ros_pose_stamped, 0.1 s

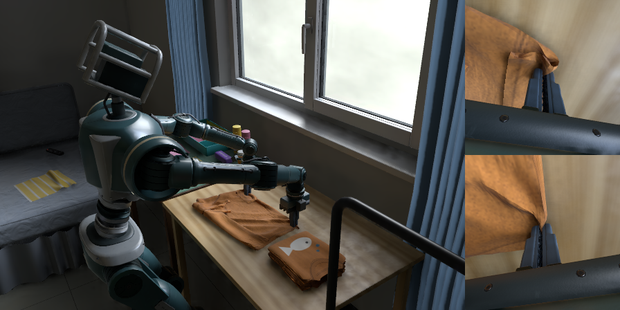R 573 -157 754, -2 0 -100, 100 9 -2, 3. L 556 141 755, -10 -1 -99, 99 4 -10, 4. Base. Camera -272 -1196 1674, 45 79 -42, 86 -52 -5
right_pose: {position: {x: 0.5733, y: -0.1571, z: 0.7542}, orientation: {x: -0.676, y: -0.737, z: 0.006, w: 0.009}}
right_gripper: {position: 0.0027}
left_pose: {position: {x: 0.5561, y: 0.1411, z: 0.7554}, orientation: {x: -0.693, y: -0.719, z: 0.038, w: 0.035}}
left_gripper: {position: 0.0037}
base: {forward: 0.0000, left: 0.0000, turn_left: 0.000}

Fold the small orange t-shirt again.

right_pose: {position: {x: 0.5723, y: -0.1579, z: 0.7538}, orientation: {x: -0.676, y: -0.737, z: 0.006, w: 0.008}}
right_gripper: {position: 0.0000}
left_pose: {position: {x: 0.5546, y: 0.1415, z: 0.7550}, orientation: {x: -0.693, y: -0.719, z: 0.036, w: 0.032}}
left_gripper: {position: 0.0004}
base: {forward: -0.0001, left: -0.0001, turn_left: 0.000}
